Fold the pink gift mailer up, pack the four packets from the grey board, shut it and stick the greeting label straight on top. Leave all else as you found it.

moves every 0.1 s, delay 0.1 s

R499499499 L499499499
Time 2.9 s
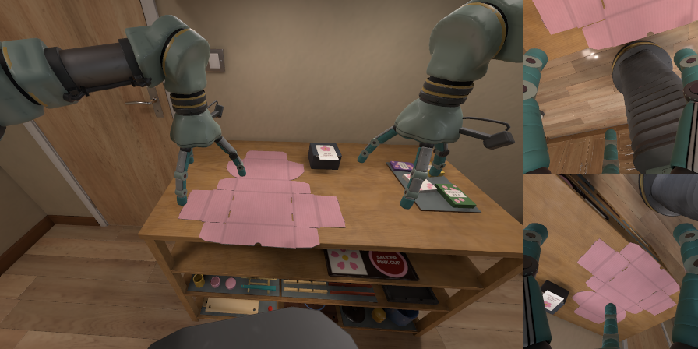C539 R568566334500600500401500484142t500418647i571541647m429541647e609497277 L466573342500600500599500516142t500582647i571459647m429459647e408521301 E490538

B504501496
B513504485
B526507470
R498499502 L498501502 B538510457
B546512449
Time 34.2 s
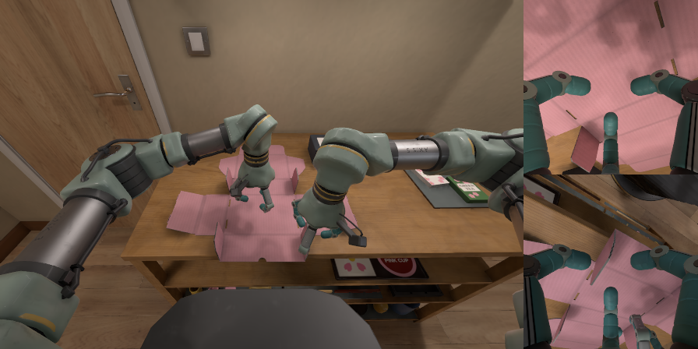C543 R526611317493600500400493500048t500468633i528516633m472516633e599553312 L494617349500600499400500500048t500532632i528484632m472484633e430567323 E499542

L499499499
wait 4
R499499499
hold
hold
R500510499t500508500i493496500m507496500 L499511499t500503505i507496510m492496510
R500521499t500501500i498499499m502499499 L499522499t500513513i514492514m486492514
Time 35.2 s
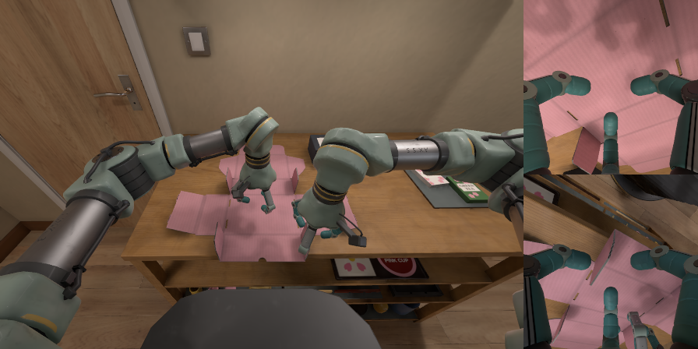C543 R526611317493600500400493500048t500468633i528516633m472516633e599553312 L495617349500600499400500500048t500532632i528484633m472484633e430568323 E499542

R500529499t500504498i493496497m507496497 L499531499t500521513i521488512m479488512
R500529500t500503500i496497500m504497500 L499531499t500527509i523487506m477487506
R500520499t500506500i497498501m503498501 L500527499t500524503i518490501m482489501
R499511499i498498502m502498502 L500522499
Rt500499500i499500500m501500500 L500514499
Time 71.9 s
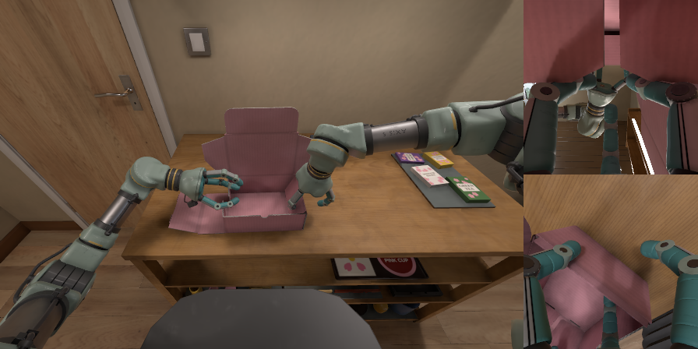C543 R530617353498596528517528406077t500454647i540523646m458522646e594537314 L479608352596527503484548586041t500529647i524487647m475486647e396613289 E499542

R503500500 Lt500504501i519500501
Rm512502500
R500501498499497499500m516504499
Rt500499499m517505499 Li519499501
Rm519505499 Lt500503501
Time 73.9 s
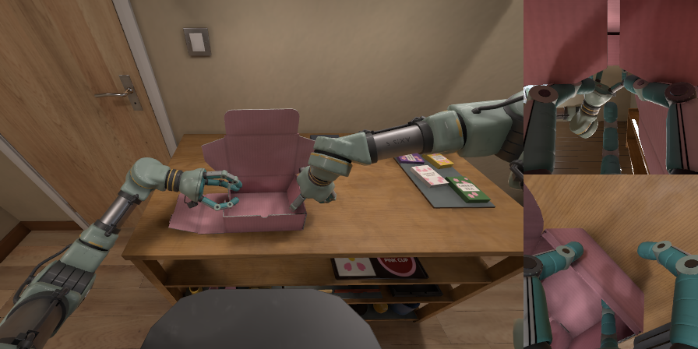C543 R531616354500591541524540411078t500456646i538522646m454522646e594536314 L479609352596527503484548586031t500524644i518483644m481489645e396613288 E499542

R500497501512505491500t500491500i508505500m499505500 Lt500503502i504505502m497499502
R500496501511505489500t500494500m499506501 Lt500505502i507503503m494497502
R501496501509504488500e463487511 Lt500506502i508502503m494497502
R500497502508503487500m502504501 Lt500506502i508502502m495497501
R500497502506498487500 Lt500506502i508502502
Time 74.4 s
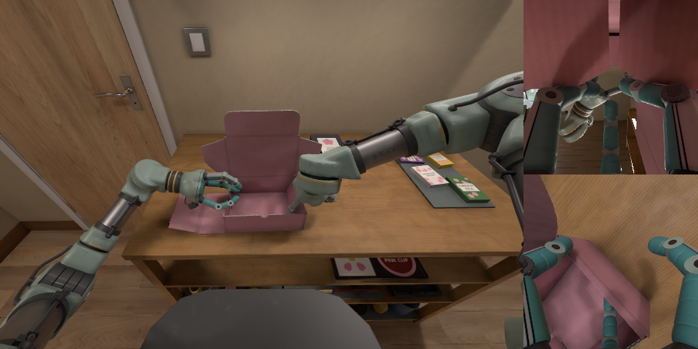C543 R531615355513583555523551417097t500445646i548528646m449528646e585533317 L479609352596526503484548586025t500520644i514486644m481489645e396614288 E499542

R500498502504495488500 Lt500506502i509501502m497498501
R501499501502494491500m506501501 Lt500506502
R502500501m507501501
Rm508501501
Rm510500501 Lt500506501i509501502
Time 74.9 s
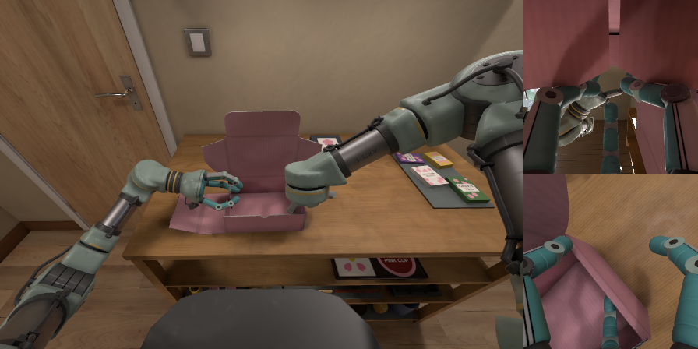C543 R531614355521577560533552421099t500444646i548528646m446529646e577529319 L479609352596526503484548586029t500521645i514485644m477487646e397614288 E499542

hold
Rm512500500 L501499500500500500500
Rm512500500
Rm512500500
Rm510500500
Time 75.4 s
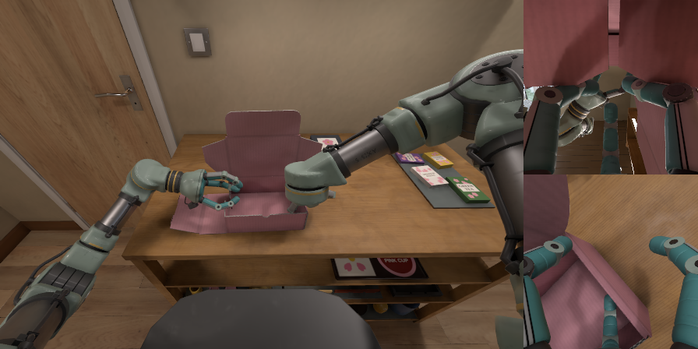C543 R531614355522577560534552421097t500444646i548528646m451529647e576529319 L479609352596527503484548586033t500525645i517485645m477487646e397614288 E499542

hold
Rm507500500
Rm505500500 L501498499500500500500
hold
Rm503500500
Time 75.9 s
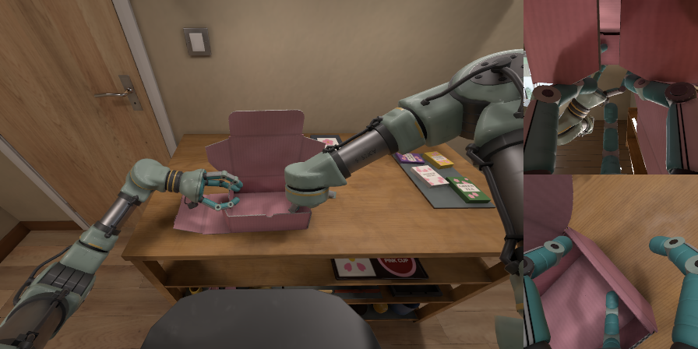C543 R531614355522577560534552422094t500444646i548528646m455528647e576529319 L479609351596526503484548586036t500527646i520485646m477487646e396614287 E499542

Rm502500500
Rm501500500
Rm501500500 L501499499
Rm500501500
Rm499501500 L501499499
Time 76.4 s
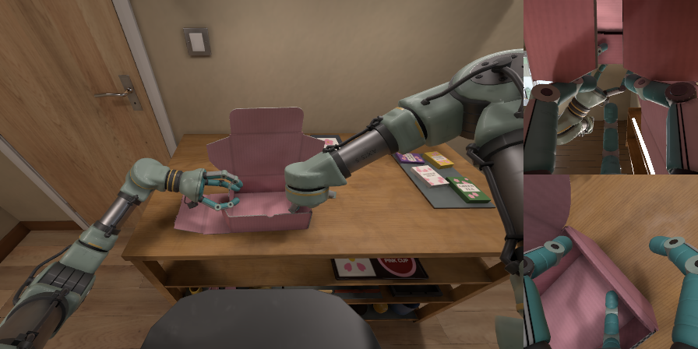C543 R531614355522577560534552421094t500444646i548528646m455528647e576529318 L479608351596527503484548586037t500527646i522485646m477487646e396613287 E499542

Rm499501500
Rm498501500 Lm499499500
R501500499500501500500 L501504500i502501500
Rm498501500 L501509501t500502501i503500501m498499501
R501501499500502501500 L501511501500500499500t500503501i504500501m497498501
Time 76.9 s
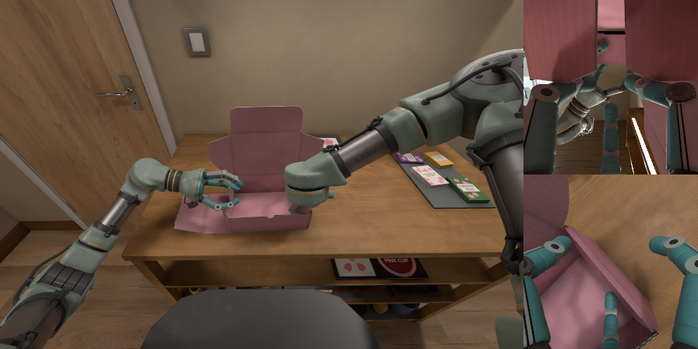C543 R531614355522577560534552421095t500444646i548528646m453527647e576529318 L479608351596527503484548586037t500527646i522485646m477486646e396613287 E499542

Rm499502500 L501511501t500504501i505500501
L501510501t500506501i507501500
Lt500508502i509500501
Lt500510502i510500501
Lt500511502i512500502
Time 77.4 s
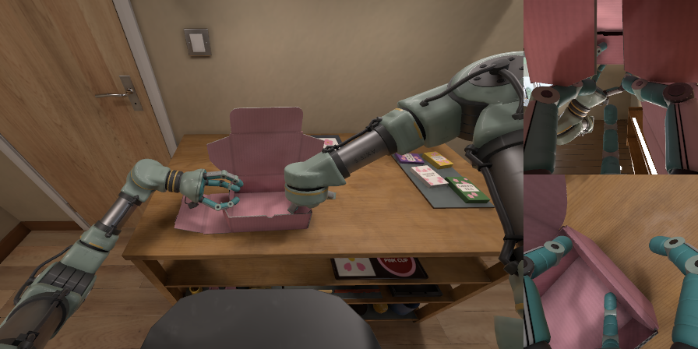C543 R531614355522577560532552421096t500444646i548528646m451528647e576529320 L479609352596526503484548586037t500524645i519483645m474485647e396614288 E499542

Lt500513502i512501502
Lt500514503i513501502
Lt500514503i513501502
Rm501502500 Lt500515502i514502501
R502500500 Lt500515502i514503501
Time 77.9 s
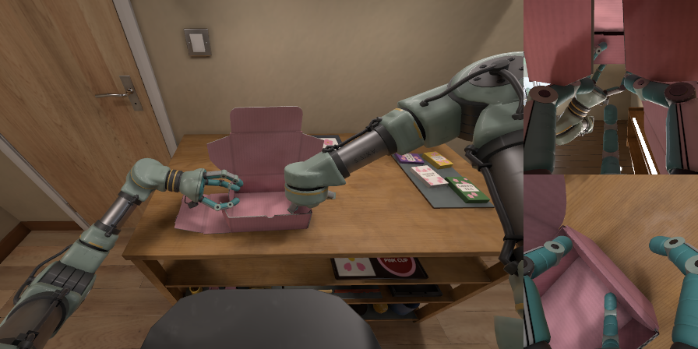C543 R531614356522577560532552421096t500444646i548528646m451528647e576530320 L479608352596526503484548586041t500527646i522481646m474485647e396613289 E499542

R502500501 Lt500515502i514503501
Li514504501
Rm502502500 Lt500514502i514505501
Lt500514502i515505501
Lt500514502i515506501
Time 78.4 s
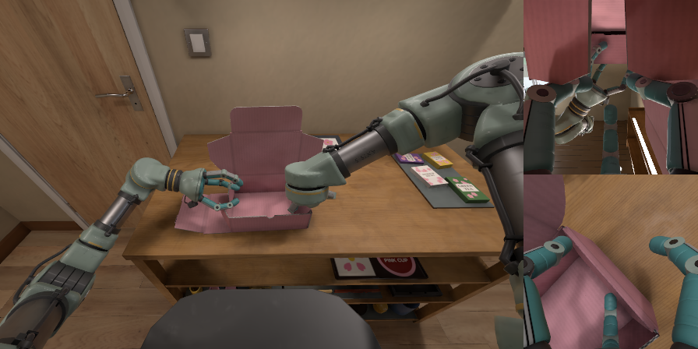C543 R532614356522577560532552421097t500444646i548528646m450528646e577530320 L479608352596527503484548586043t500529646i524482646m474485647e396613289 E499542

Rm503501500 Lt500514502i516506501
Lt500514502i516507501
Lt500514502
Rm503501501 Lt500514502i516506501
Rm504501501
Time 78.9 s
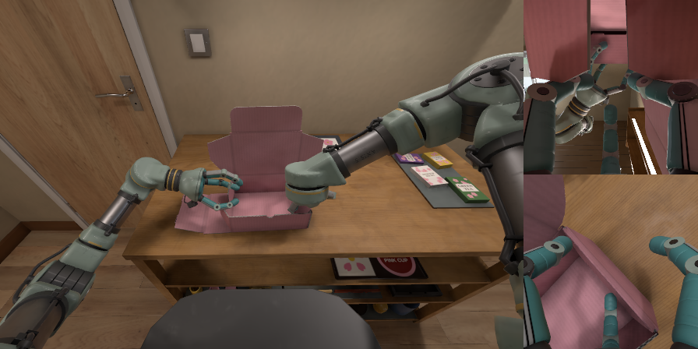C543 R532614356522577560532552421097t500444646i548528646m450528646e577530320 L479608352596527503484548586044t500531646i525485647m474485647e396613289 E499542

hold
hold
Rm504500500 Lt500501500i501504499m504503499
L504512502t500491497i489507495m513508495
Lt500484494i480512490m520512490
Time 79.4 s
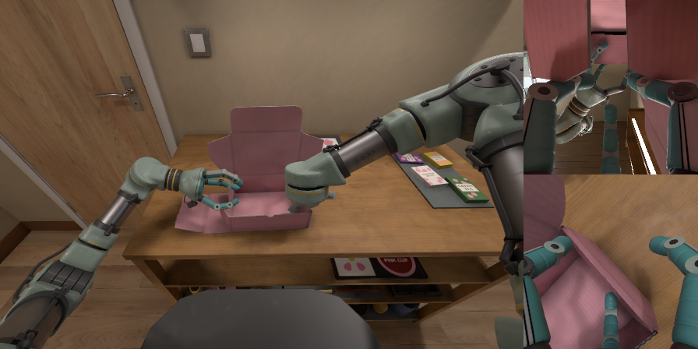C543 R532614356522577560532552421096t500444646i548528646m451529647e577530320 L479608352596527503484548586040t500528646i524486646m475486646e396613289 E499542

R502500500 L506509500500500498500t500488496i484510493m518510492
R504499500 L506505500t500499500i497505499m505503498
R506499501 L508502499t500506503i508499504m495497504
R509499503501499500500 L509500500t500508504i512497506m491494505
R509499503 L510500499t500508503i513497505m491494504
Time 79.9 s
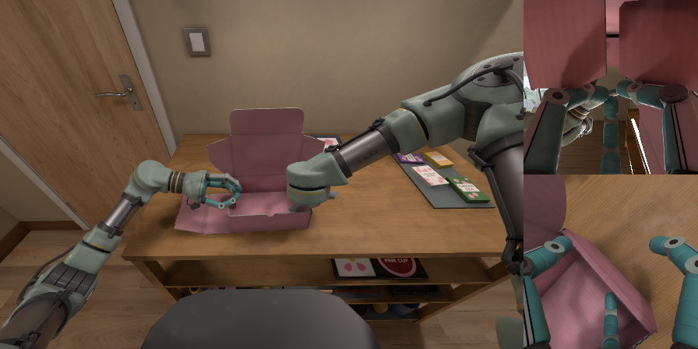C543 R532615355522577559532552421096t500444646i548528646m451528647e577529318 L481610352596526503484549586011t500517642i507492640m489494642e397614288 E499542

R508499502m503499499 L508501499t500507503i513497505m493496503
R505499501 Li511498503m494497502
Lt500504501i511499503
Lm497498501
Rm505499500 Li510499503
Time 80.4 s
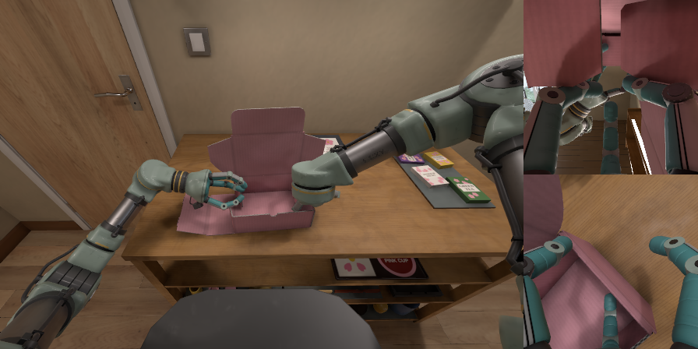C543 R534615356521577560532552421097t500444646i548528646m450528646e580530318 L482610352597526503484549586028t500524646i513488644m479488645e399614288 E499542

Lt500503501m498499501
Li510499502
Rm506500501
L502504498
L502505497m499499500
L502506496
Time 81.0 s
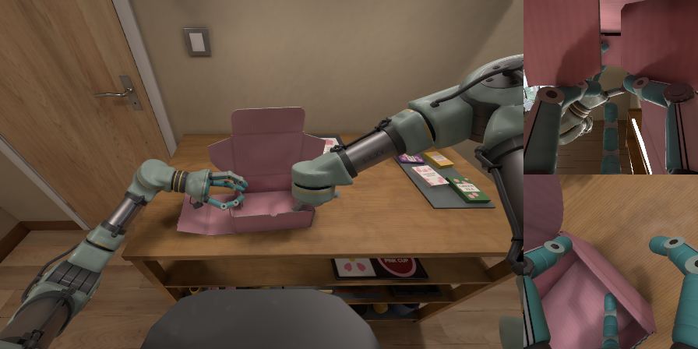C543 R534615356522577560532553421097t500444646i548528646m451528646e580530318 L482610352597526503484549586031t500525646i514487644m477487646e399614289 E499542

R502500500 L502506496
R504500502500499500500
R506500503500497500500m506499500
R508500504
R507500504500497499500 Li511501503
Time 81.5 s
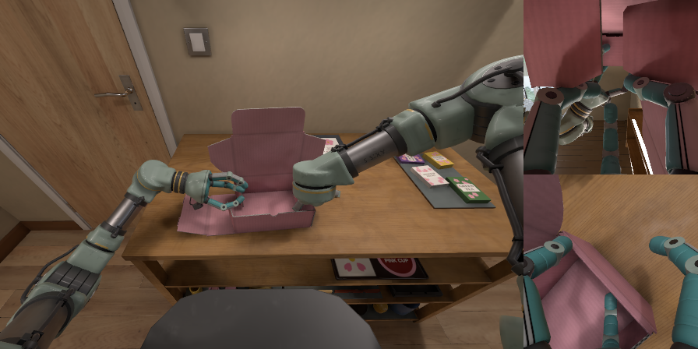C543 R535615357521577560533553421096t500444646i548528646m451528647e581530318 L483610351596526503485549586032t500526646i513485644m477486646e399615288 E499542

R505499502
hold
hold
R502499500500500500500m509500500
R503500502500500501500
R503502504499501502500
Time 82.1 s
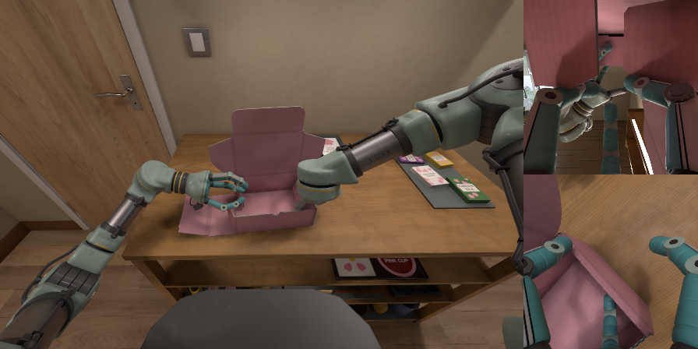C543 R536615358520577561535552422097t500444646i548528646m449528646e583530317 L483610351597526503484549586034t500526646i514484645m476486646e399615288 E499542

R504505504497499500500m510500500
R504508503495497497500
R504507501495496496500
R503505500497497497500m509501501
hold
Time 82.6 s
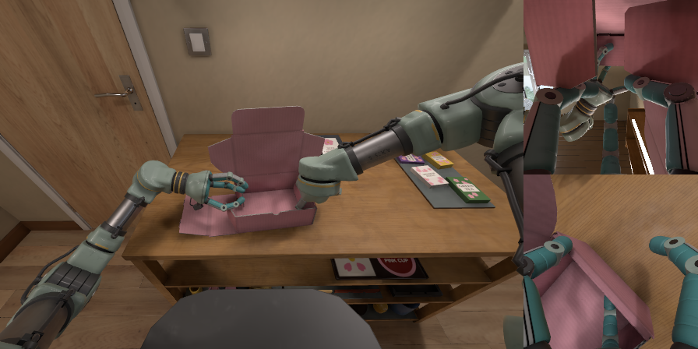C543 R536616359519579558536549421095t500444646i548528646m452526646e584531317 L483610351597526503484549586034t500526646i514483645m476486646e399615288 E499542

Rm508503501
Rm508504501
hold
R504505500498498497500m507505500
R505508500495496495500m507505500
R505511500493495494500m507506500 L502505499
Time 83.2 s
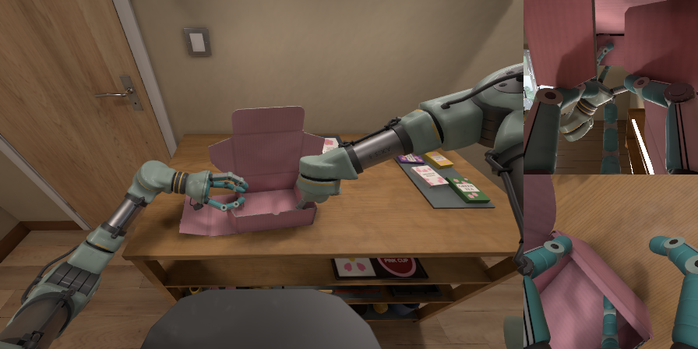C543 R536616359518580557537548421095t500444646i548528646m452526647e584531317 L483610352597526503484549586034t500526646i514483645m476486646e399615288 E499542

R504514499493495493500 L502505498
R503517499493495494500t500502501
R501519498492495494500m507507500 L502505498
R501519498t500505501m506508500
R500519498
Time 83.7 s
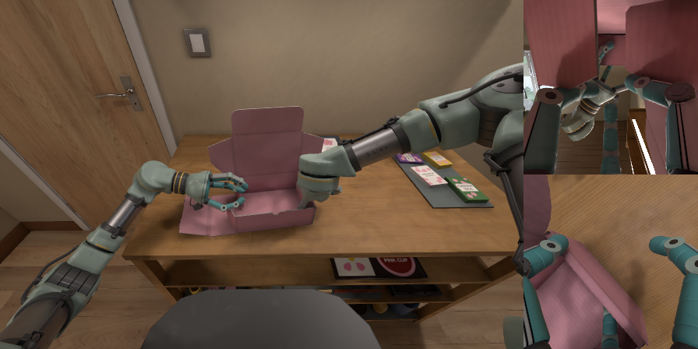C543 R537617361520581555541544420097t500440646i548528646m453525647e584531318 L482610352596526503484549586034t500527646i514484645m476486646e398615289 E499542

Rt500508502m506509501
Rt500509502m505509500
Rt500510502
Rt500511502
Rt500512502
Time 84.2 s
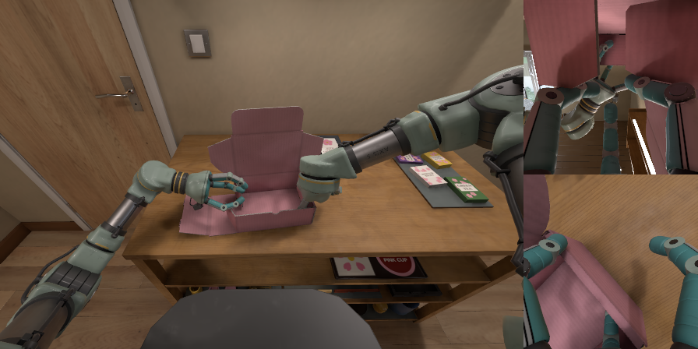C543 R537618361519581556541545421099t500439646i548528646m453529647e584532318 L482610352596526503484549586033t500527646i514485645m476486646e398615290 E499542

Rt500513502m504506500
Rt500514502
R499512498493497495500t500514502
R498508498495497496500t500515502
R498509498495496495500t500515501m504504499
R498512498493494493500t500515500m503503499
R499516497490493492500
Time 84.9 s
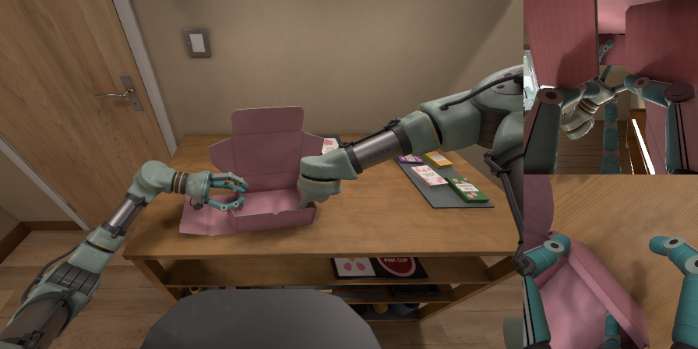C543 R537617361518580557541547422098t500443648i548528646m453532647e584532318 L483610352596526502484549586033t500526646i514484645m476486646e398615289 E499542

R499520497488493492500m504501500
R498521496488494493500t500513500m504499500
Rt500514500m505499500
Rm506499500
Rt500516500
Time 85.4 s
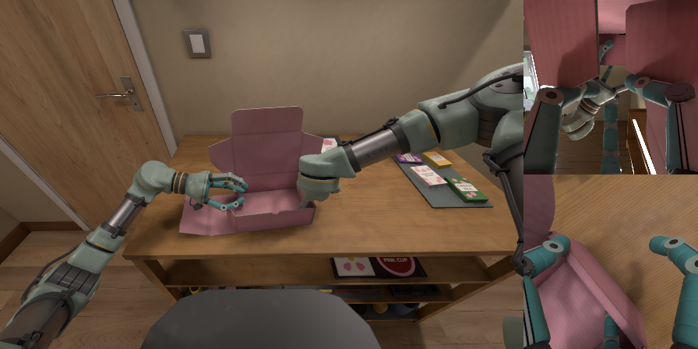C543 R537617362519580557544545422099t500442646i548528646m450530646e583531319 L482610352596526503484549586033t500527646i514485645m476486646e398615290 E499542

hold
Rm507499501
Rt500517501
Rm507498501
R498518497490495494500t500518501
R498513498493497496500
R498508499496498498500t500519500m508498500
R498503500499499500500t500519500
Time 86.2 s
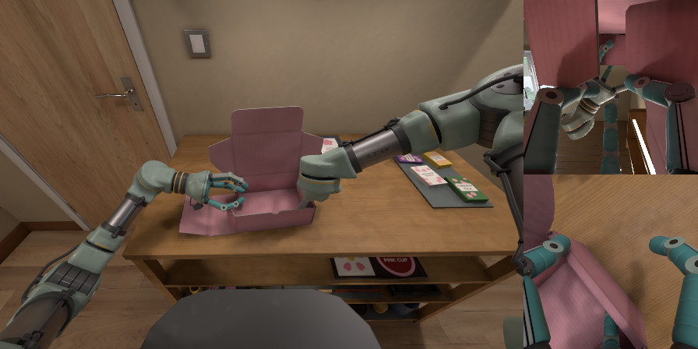C543 R537617362518580557543546422098t500443647i548528646m451530647e584532318 L482610352596526503484549586033t500527646i514485645m476486646e398615290 E499542

R498498499501499500500m507497500e497496500
R498494498502498500500m505497500
R499492497502498499500t500513499
R499493498502498499500t500505499m504498500
Rt500499499m503499500
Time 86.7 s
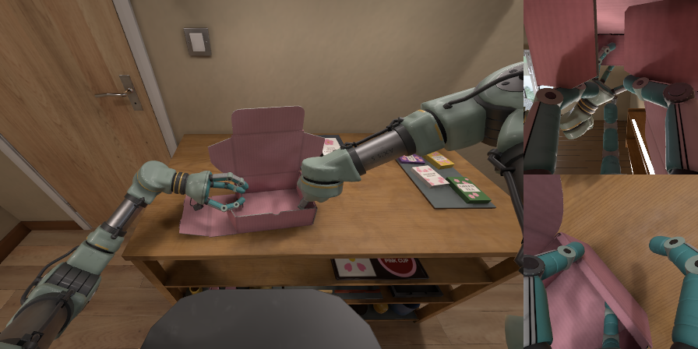C543 R537615360517578561542550424085t500459647i548528646m454527647e585530316 L483610351596526503484549586033t500525646i514484645m476486646e398615288 E499542

Rt500492500
Rt500487500
Rt500488500m502500500
Rt500492500
Rt500496500m502500500
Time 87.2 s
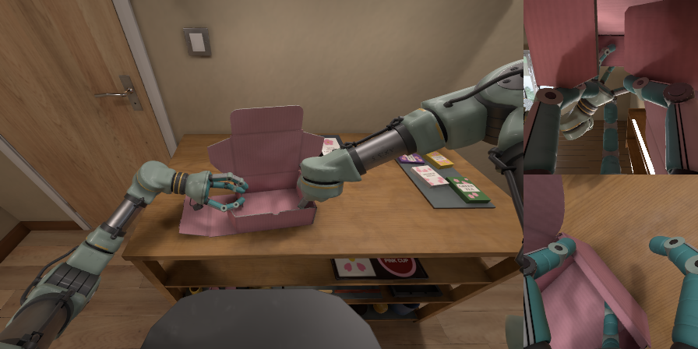C543 R536615361517577561543550425093t500447646i548528646m453527647e584530316 L483610351596526503484549586033t500525646i514484645m476486646e398615288 E499542

hold
Rm502500500
hold
R501500499m502501500
R501503499498499498500
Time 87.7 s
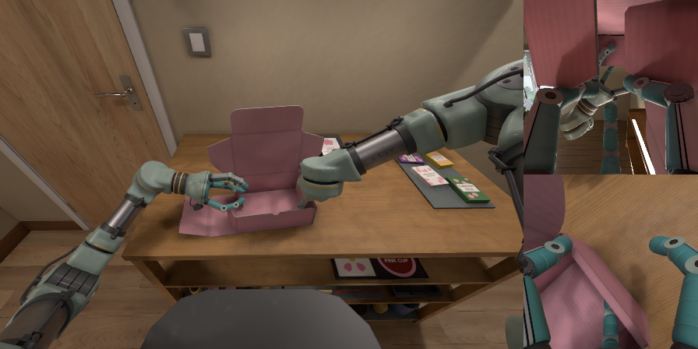C543 R536615361517577561543550425096t500444647i548528646m452527647e584530316 L483610351596526503484549586033t500525646i514484645m476486646e398615288 E499542

R501507499495498497500
R501510499493497496500
R501511499492497496500
R501512498492497496500m502502500
R501515498492497496500
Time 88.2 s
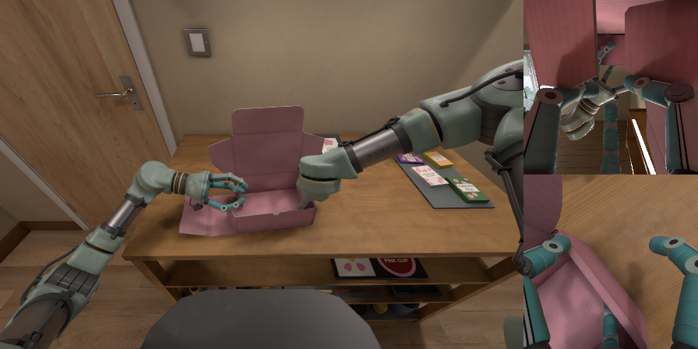C543 R537617361518580557546544423097t500442646i548528646m452527647e583530317 L483610351596526503484549586034t500526646i514484645m476486646e398615288 E499542

R501517499492497495500m501502500
R501519500492498495500t500505501
Rt500507502
Rt500509502m501503500
Rm500503500
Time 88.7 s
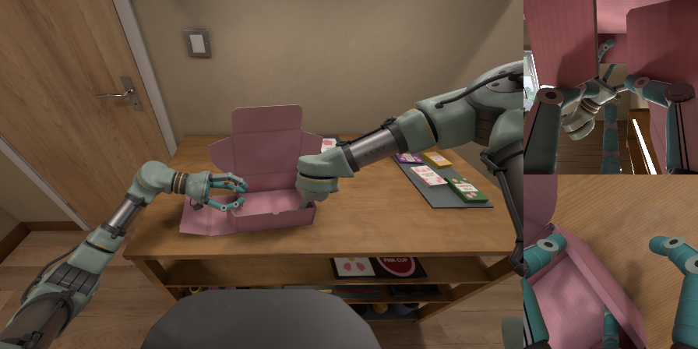C543 R536618362518581556549542423100t500437645i548528646m453528647e583531319 L482610352596526503484549586034t500527646i514484645m476486646e398615289 E499542

Rt500514502m499501500
R503504500t500511501m498499500
hold
Rm497499500
hold
